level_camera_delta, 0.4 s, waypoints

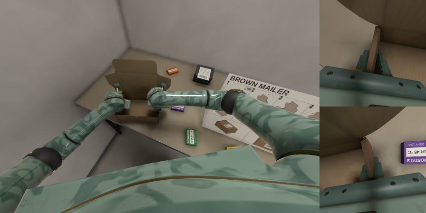R -4 559 351, 2 91 40, 100 0 -6, 9. L -233 554 363, -18 83 52, 97 24 -5, 26. Base. Camera 1359, 0 85 52, 100 0 0

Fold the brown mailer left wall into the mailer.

R500504500500499500497 L498518500502500500496 B500500500
